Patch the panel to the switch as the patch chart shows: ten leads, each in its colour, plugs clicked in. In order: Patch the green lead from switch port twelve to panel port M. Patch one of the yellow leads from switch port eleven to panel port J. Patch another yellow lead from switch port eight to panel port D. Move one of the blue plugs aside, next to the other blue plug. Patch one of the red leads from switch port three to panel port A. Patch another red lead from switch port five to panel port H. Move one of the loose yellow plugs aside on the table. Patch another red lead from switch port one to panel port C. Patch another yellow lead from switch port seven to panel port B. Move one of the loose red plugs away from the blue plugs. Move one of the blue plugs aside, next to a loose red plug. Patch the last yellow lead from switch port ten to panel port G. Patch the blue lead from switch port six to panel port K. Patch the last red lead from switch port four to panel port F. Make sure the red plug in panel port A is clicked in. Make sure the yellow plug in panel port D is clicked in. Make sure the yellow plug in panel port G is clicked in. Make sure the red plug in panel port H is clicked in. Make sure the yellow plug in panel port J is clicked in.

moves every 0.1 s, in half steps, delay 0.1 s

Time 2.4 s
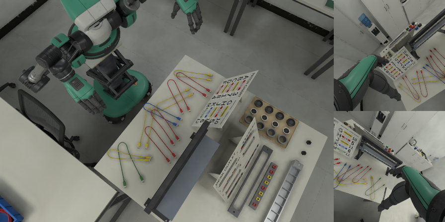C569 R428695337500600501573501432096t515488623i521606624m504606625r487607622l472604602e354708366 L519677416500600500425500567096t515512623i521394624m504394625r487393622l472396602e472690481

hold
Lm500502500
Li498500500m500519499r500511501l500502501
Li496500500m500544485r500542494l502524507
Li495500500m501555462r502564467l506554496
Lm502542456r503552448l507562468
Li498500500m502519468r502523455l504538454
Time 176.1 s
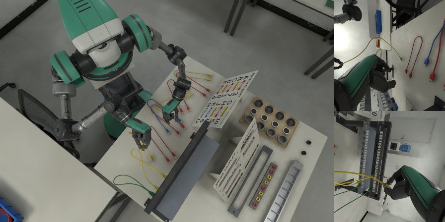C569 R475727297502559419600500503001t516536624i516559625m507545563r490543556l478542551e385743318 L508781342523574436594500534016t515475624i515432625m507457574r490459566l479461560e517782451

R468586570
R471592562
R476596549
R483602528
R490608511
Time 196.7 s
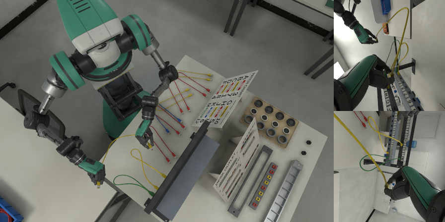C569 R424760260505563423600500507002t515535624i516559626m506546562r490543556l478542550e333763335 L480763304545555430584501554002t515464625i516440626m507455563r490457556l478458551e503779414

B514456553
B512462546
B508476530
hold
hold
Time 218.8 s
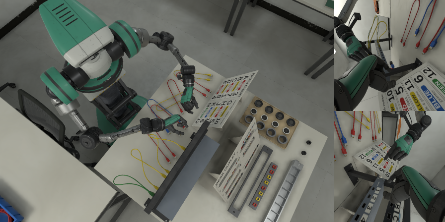C569 R523769326573555460547500588016t515525624i515569626m507543573r490540566l479539559e402773316 L539782359559560446567500574015t515475625i515432625m506457574r490460566l479461559e498775474

R488564498
R492540499
R496518499
hold
hold
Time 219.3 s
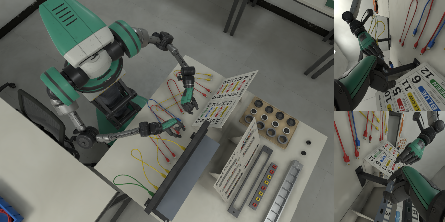C569 R521784326575553459548500588016t515525624i515569626m507544574r490540566l479539559e396780318 L540783359559560447567500574015t515475625i515432625m506457574r490460566l479461559e497776474

hold
B498502500
B494510500
B487520501
B481529501
L502500511 B477534501
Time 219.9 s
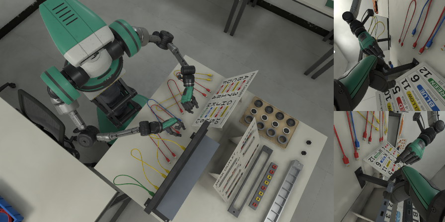C569 R521784329575553460548499588016t515525624i515569626m507544574r490540566l479539559e397780322 L540783362560560447567499574015t515475625i515432625m506457574r490460566l479461559e498776479

B478535500
B480530501
B486522501
B492512500
hold
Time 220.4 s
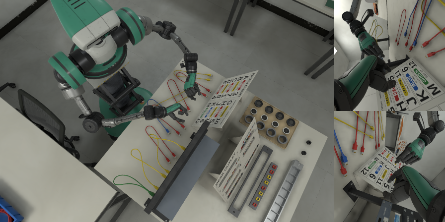C569 R526784349575553459548501588016t515525624i515569626m507544574r490540566l479539559e401780340 L545784382560560447567500575015t515475625i515432625m506457574r490460566l479461559e501776497

hold
hold
hold
hold
R496508499 L500504502
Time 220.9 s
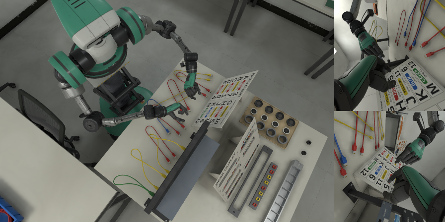C569 R526784350575553459548500588016t515525624i515569626m507544574r490540566l479539559e401780341 L545784382560560447567500574015t515475625i515432625m506457574r490460566l479461559e502776498

R489518492500502500500 L500512500
R478536486500504500500 L502526500
R468552485500506500500 L504536503
R458572483500510500500 L503548505
R450582482500512500500 L503560505
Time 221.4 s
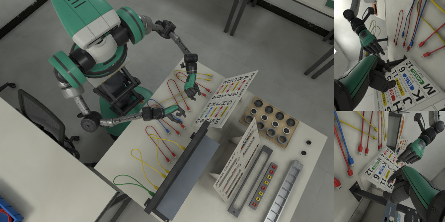C569 R522790348574553458550500587016t515525624i515569626m507544574r490540566l479539559e396783342 L545788383560560447567500574015t515475625i515432625m506457574r490460566l479461559e500777498

R444586483500518500500 L504568503498498500500
R441586486500522500500 L502574502
R440578494502526502500 L500574502498496498500
R441566498503528505500 L497574504500496498500
R447550501505528507500 L498566502500496500500
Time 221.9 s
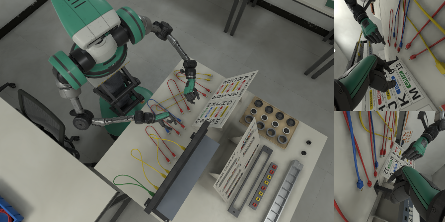C569 R508811344566553447563500578016t515525624i515569626m507544574r490540566l479539559e380792349 L546805384561559447566500575015t515475625i515432625m506457574r490460566l479461559e495781499

R457536501505526507500e471532562 L498556502500496500500
R471520501505518507500e484522548 L498538500
R482512501503512505500e491514529 L498524500500498500500
Re496506512
R496502499
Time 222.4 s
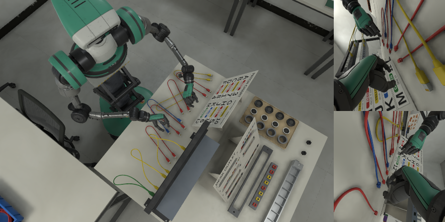C569 R498819344553559439575500566016t515525624i515569626m507544574r490540566l479539559e373799361 L545817384562559449564500577015t515475625i515432625m506457574r490460566l479461559e491785498

hold
hold
hold
R504504499 L500500500
R511510498500502500500
R517518495
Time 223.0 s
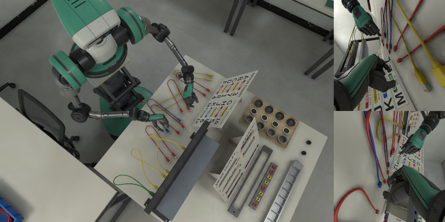C569 R498820344552559438576500565016t515525624i515569626m507544574r490540566l479539559e373799361 L545818384562559449563500577015t515475625i515432625m506457574r490460566l479461559e491785498

R519524493502502500500
R513526494
R507524497500502500500
R502518500
R500512500
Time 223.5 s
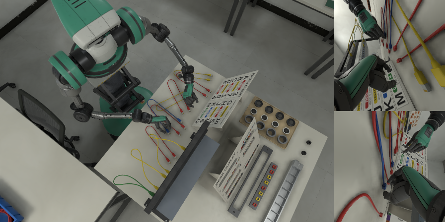C569 R501825343551559438577500563016t515525624i515569626m507544574r490540566l479539559e376799362 L545818384562559449563500577015t515475625i515432625m506457574r490460566l479461559e491785498

hold
hold
hold
Rt500503501i500495500
hold
Rt500504500i500495500
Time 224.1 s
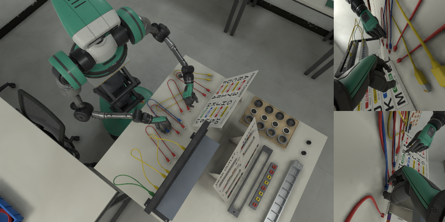C569 R501827343551559437578500563015t515525624i515568626m507544574r490540566l479539559e376800363 L545818384562559449563500577015t515475625i515432625m506457574r490460566l479461559e491785498

Rt499506500i500494500
Ri500494500
Rt500504500i501494500
Rt500505500i501494500
Rt501504499i501496499
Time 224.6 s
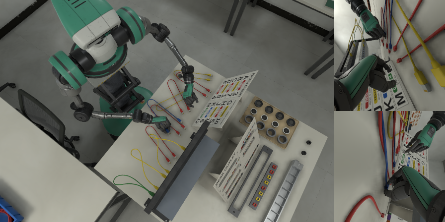C569 R501827343551559437578500563005t515532625i516559626m507544574r490540566l479539559e376800363 L545818384562559449563500577015t515475625i515432625m506457574r490460566l479461559e491785498

Rt501511497i501490496m500500498r500501498l500500499
Rt502517494i503484493m500500497r500500497l500500497
R500496502t502519493i503482492m500500497
R502490502t502519493i503481492m500500497r500500497
R503480505m500500497r500500497l501501498
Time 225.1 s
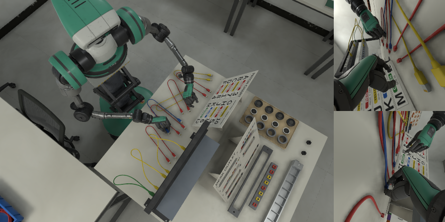C569 R501827343551559437578500563002t515534624i516557625m507544571r490540563l479539557e376800363 L545818384562559449563500577015t515475625i515432625m506457574r490460566l479461559e491785498

R505468507500498500500m500500497l501501498
R508464511500494500500m500500497r500500497l501501498
R512470516500488500500m500500497l500500498
R516482525500484500500
R523496534500480500500m500500497r500501498l500500498
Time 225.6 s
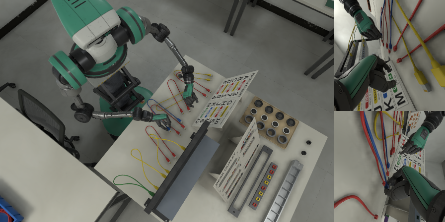C569 R503820345553559439575500566002t515534624i516557625m507544567r490540559l479540554e378798360 L545818384562559449563500577015t515475625i515432625m506457574r490460566l479461559e491785498

R528504539500482500500
R530512539500486500500
R524514536m500501498r499501499l500501499
R516512527
R508506515
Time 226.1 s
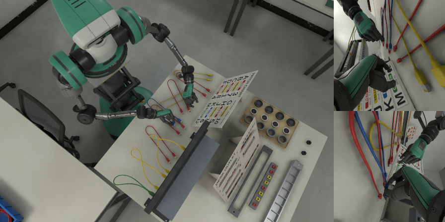C569 R510822354560559446566501575002t515534624i516557625m507544564r490541557l479541552e383797358 L545818384562559449563500577015t515475625i515432625m506457574r490460566l479461559e491785498

Rr500501499
hold
hold
hold
R500500500
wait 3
R500502500
R500506500
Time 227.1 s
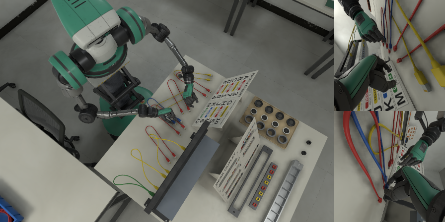C569 R511822356560559446566500575002t515534624i516557625m507545563r490542556l478541551e384798359 L545818384562559449563500577015t515475625i515432625m506457574r490460566l479461559e491785498

R500514500
R500518500
R498516500
R500510500t502514495i503486495r500501499
Rt501505499i501495499r500501500
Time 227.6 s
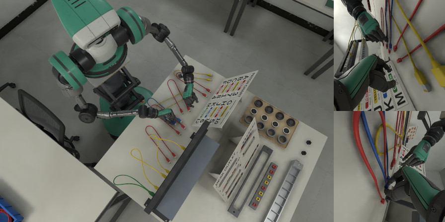C569 R511826356560559446566500575002t515534624i516557625m507545563r490542556l478541551e384798360 L545818384562559449563500577015t515475625i515432625m506457574r490460566l479461559e491785498

Rt500499500i500501500r500499500
Rr500499500
Rt500498500i499501500
Rt500498500i499502500
Rt500495500i499506500m500500502r500500502l500499501
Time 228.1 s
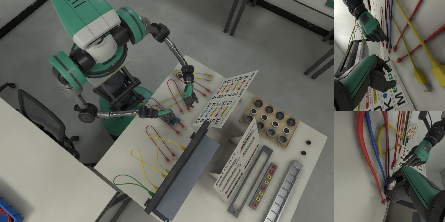C569 R511826356560559446566500575006t514532625i516559626m507545563r490542556l478541551e384798360 L545818384562559449563500577015t515475625i515432625m506457574r490460566l479461559e491785498

Rr500499504l501498503
Rt501498500m500499507l500498505
Ri500502500m500497506r500499506
Rm499499507
R498494500m499500505r500500504l501500502
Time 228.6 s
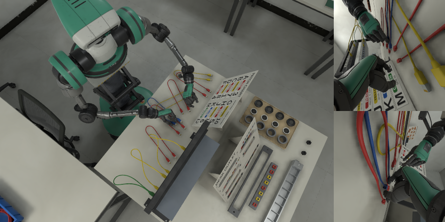C569 R511826356560559446566500575012t515528625i515565626m507544569r490540561l478539556e384798360 L545818384562559449563500577015t515475625i515432625m506457574r490460566l479461559e491785498

R498486500t500498500i500502500r500500502e500500502
R500476498i500503500m500500502r500500502l501500502
R501468496l500500502
R504470487500498498500t500499500m500500501
R506482475
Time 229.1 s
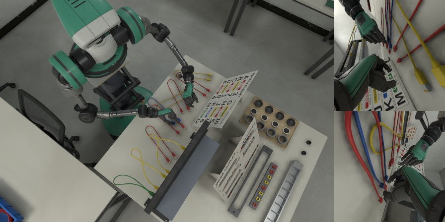C569 R511822356561559447566500575015t515526625i515568626m506543574r490540566l479539558e384797360 L545818384562559449563500577015t515475625i515432625m506457574r490460566l479461559e491785498

R509492459500496500500l500500501
R510494451
R510496449500496500500
R509498457
R507498469
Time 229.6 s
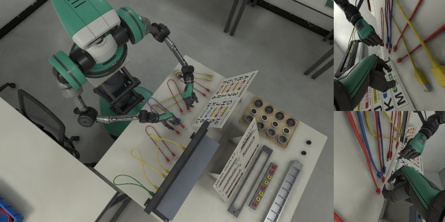C569 R513820346562559448564500577015t515526624i515569626m506543574r490540566l479539560e386793352 L545818384562559449563500577015t515475625i515432625m506457574r490460566l479461559e491785498

R505498483500498500500
R501498492
hold
hold
hold
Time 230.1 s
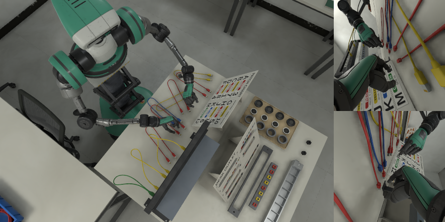C569 R514819341563559449563500578015t515526624i515569626m506543574r490540566l479539560e387791348 L545818384562559449563500577015t515475625i515432625m506457574r490460566l479461559e491785498

hold
R504504499500502500500
R507512497500504500500
R511522496500506500500
R513528494500506500500e515510521
R511528496
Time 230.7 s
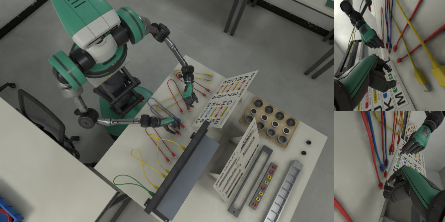C569 R516822341561559447565500576015t515526624i515569626m506543574r490540566l479539560e388791350 L545818384562559449563500577015t515475625i515432625m506457574r490460566l479461559e491785498

R504524499500502500500
R500518498
R500512500
R502506500
hold
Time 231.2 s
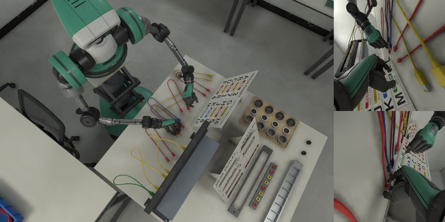C569 R517827340560559446566500575015t515526624i515569626m506543574r490540566l479539560e390792352 L545818384562559449563500577015t515475625i515432625m506457574r490460566l479461559e491785498

hold
Rt500503500i500496500
Rt500506500i500494500
Ri500494500
Rt500505500i500493500
Rt500505500i500493500
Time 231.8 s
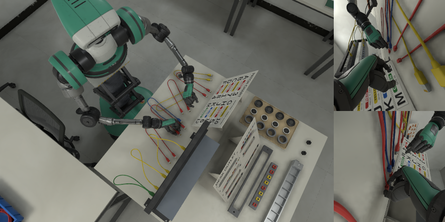C569 R517827340561559446566500575009t515530625i515564626m506543574r490540566l479539560e390792352 L545818384562559449563500577015t515475625i515432625m506457574r490460566l479461559e491785498

Rt500505500i500493500
Rt500503500i501494500
Rt501507498i502491497m500500499l500500499
Rt502514495i503485494m500500497r500500497l501500497
Rt502520492i503481491
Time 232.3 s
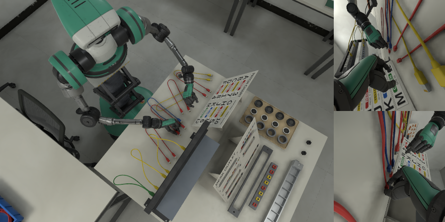C569 R517827340561559446566500575003t515533625i516558627m506543574r490540566l479539560e390792352 L545818384562559449563500577015t515475625i515432625m506457574r490460566l479461559e491785498

R498500500t502519493m500500497r500500497
R498496500t502520493i504480492m500500497r500500497l501500497
R498490500m500500497 L498498500
R497484495m500500497r500500497 L497500495
R489484490t504519493m500500497r500500497l500500498 L494500489
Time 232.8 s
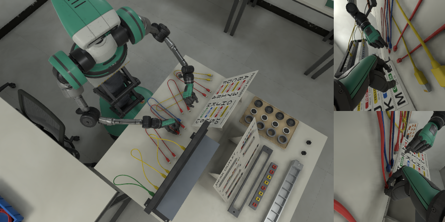C569 R517826340561559446566500575000t514535624i521557626m506544569r490540561l479539555e390792352 L545818384562559449563500577015t515475625i515432625m506457574r490460566l479461559e491785498

R480480476 L484500473500502500500
R468476462t509518494i496481491m500500497r500501497l500501498 L473500457500504498500
R456478448 L462502437500506498500e494526452
R447482439t511518494i497480491m500500497l500501499 L454504423500506500500e492532440
R446486436 L447504414500506500500e491532432
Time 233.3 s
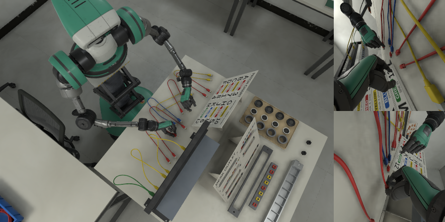C569 R511822333560559446566500575000t512535624i520557626m506544565r491541557l479540552e384790347 L540818376561559447565500576015t515475625i515432625m506457574r490460566l479461559e491788493

R449488441i502481492m500501498r499501499l500501499 L447506414500506500500e493526432
R459488453t502520493i503482493 L452502421498508500500e492520436
R469492465 L460502435
R483496481t499520493i501481492r500502499l500501499 L471502455500504500500
R493498491 L482502473
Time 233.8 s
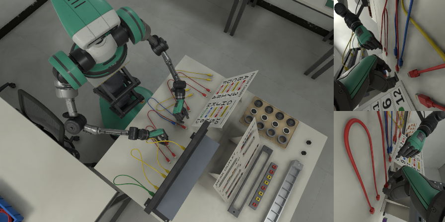C569 R499819320561559446566500575002t520534625i516557626m506545563r490541556l479541551e373785339 L528819356558558444569500572015t515475625i515432625m506457574r490460566l479461559e489794476

L492498489500502500500
hold
hold
Rt499519493
hold
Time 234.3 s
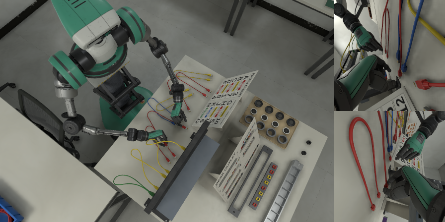C569 R498819319560559446566500575002t519534625i518557626m506545563r490543556l478542550e372784338 L525819352558559443570500571015t515475625i515432625m506457574r490460566l479461559e488795473

hold
hold
L500500500
L500502498500498500500
L501504496500494500500
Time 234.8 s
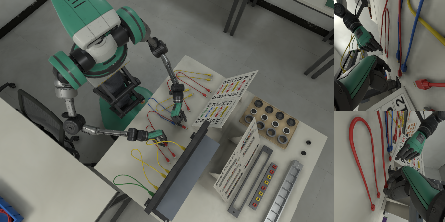C569 R498819319560559446566500575002t517534624i518557626m506545563r490543556l478542550e372784338 L525819352558559443570500571015t515475625i515432625m506457574r490460566l479461559e488795473

L501510492500486500500
R498500500 L502516488500478500500
L501522484500472500500
L501522482500472500500
L500522486500478500500
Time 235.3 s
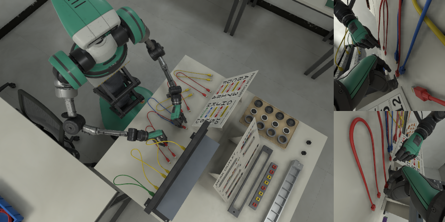C569 R498819319560559446566500575002t517534624i518557626m506545563r490543556l478542550e372784338 L526823350565559451560500580015t515475625i515432625m506457574r490460566l479461559e482798469

L501522492500486500500
L500520498
L500514500
L500508500
hold
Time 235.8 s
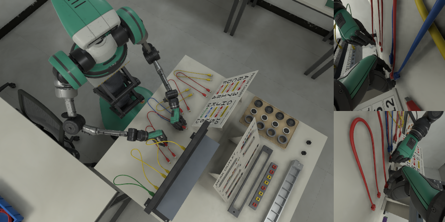C569 R498819319560559446566500575002t517534624i518557626m506545563r490543556l478542550e372784338 L526828348569559459551500586015t515475625i515432625m506457574r490460566l479461559e475801465

hold
Rt503519493i501480492 Lt501497500i500502500
Lt500494500i500504500
hold
Lt500494500i500505500
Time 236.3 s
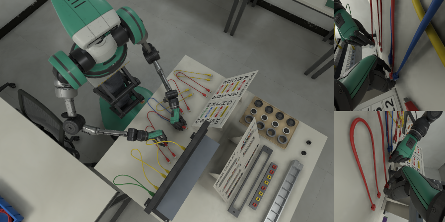C569 R498819319560559446566500575002t517534624i516558626m506545562r490543556l478542550e372784338 L526828348569559459551500586013t515473625i515433625m506457574r490460566l479461559e475801465

Lt501495500i501506500
Lt501495500i501506500
Lt501495500i501507500
Lt500495500i501507500
Rt501519493 Lt500499500
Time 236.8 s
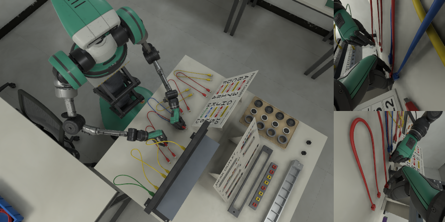C569 R498819319560559446566500575002t518535624i516558626m506545562r490543556l478542550e372784338 L526828348569559459551500586003t515465625i515438626m506457574r490460566l479461559e475801465

Lt501493498i502509497r500500499
Lt502486495i503515494m500500497r500500497l500500498
Lt502480492i503520491l501500497
Li503520492m500500497r500500497
Rt500519493 L500496502t502481493i504521492m500500497r500500497l501499497
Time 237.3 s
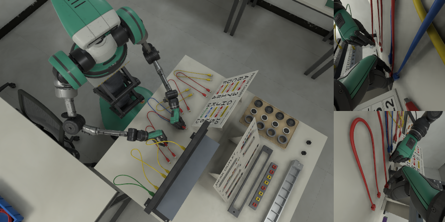C569 R498819319560559446566500575002t518535624i516558626m506545562r490543556l478542550e372784338 L526828348569559459551500586000t515463624i515440626m506457572r490460564l479461558e475801465

L500486502m500500497r500500497
L502470500t502484494i503518493m500500497r500500497l500500498
L502458500t501489497i501512496m500500497r500500497l500500498
L500460500t501491497i500510497m500500497l500500498e497500495
L500472500m500500497r500499497l500499498
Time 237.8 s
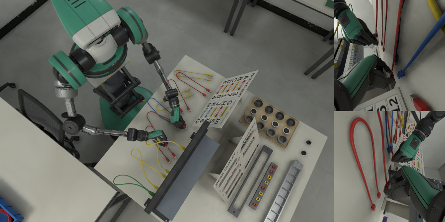C569 R498819319560559446566500575002t517535624i516558626m506545562r490543556l478542550e372784338 L526823348569559459551500586000t515464624i516440626m506456568r490460560l479460554e476800465

L498484500m500500497l500499498
L500494500
hold
Lm500499499r499499499l500499499
Rt500518493i504479491
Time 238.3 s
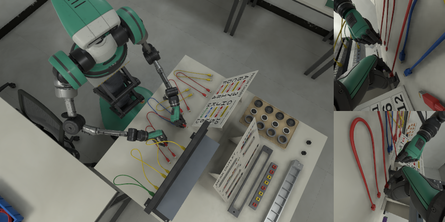C569 R498819319560559446566500575002t517535624i516558626m506545562r490543556l478542550e372784338 L526819348569559459551500586001t515464624i515440626m506456564r490459557l478459551e476801464

hold
hold
hold
hold
hold
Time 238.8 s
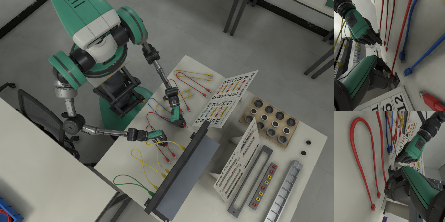C569 R498819319560559446566500575002t514534624i518557626m506545562r490543556l478542550e372784338 L526819348569559459551500586002t515464624i515440626m507455563r490458556l478458551e476800464

R496492510502500502500t504519494 L500494498
R492482521503500505500 L501488496500502500500
R484462538507502507500 L503476494
R475448555510502512500t505520493i501481492 L507466493500504500500
R468432570514502514500 L510456489500506500500
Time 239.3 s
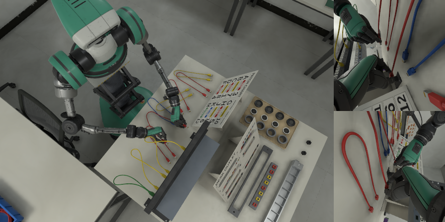C569 R496814324558563448567500574002t514534624i518557626m506545562r490543556l478542550e371784339 L527816347569559458552500585002t515464624i515440626m507455563r490458556l478458551e477800463

R465426579517502519500 L510450487500508500500
R464422585517502519500 L509448485500508500500
R462422585517502519500 L509448485500506502500
R458422572517500519500e517494493 L509444485500506502500
R451424551517500519500 L509438483500506500500
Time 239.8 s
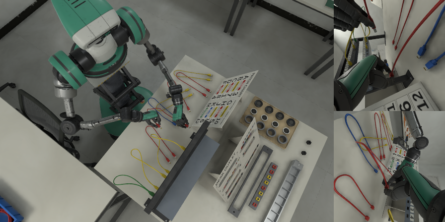C569 R487796344547577457568500573002t515534625i516557626m506545562r490543556l478542550e370783338 L529804344566559454557500582002t515464624i515440626m507455563r490458556l478458551e484797460

R442428519515496519500 L507430481500506500500e524482463
R431432487514494516500 L504422478502504502500
R426436457512490514500 L500414474502504502500
R427438439510490512500 L499408471
R442442421507488507500 L496410473500502500500
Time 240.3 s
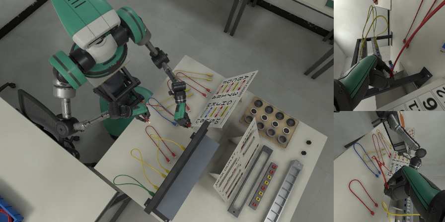C569 R470780344538587468565500576002t515534625i516557626m506545562r490543556l478542550e367777332 L530785338564560452561500580002t515464624i515440626m507455563r490458556l478458551e491792451

R458446410502488502500 L496412475e533460457
R478450399497488495500 L492416472e538454464
R492454391493488491500 L490420472
R502458389490490486500 L486428473e524458463
R508462388488492484500 L482440473498498500500e525458472
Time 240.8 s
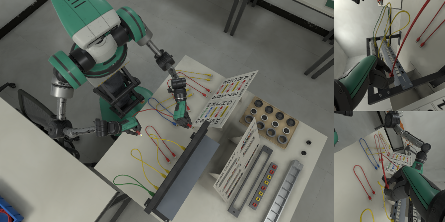C569 R463767321543585471557500582002t516534625i516557626m506545562r490543556l478542550e362768327 L529764331564560452561500579002t515464624i515440626m507455563r490458556l478458551e499781440

R518468390487494480500 L474454471e520464477
R528472389486494477500 L470468471498496500500e515470480
R536478390482496475500 L466482470e511476482
R538478393482498473500 L468486470498498498500e505480483
R536482403484498475500 L470490475498498498500e505480485
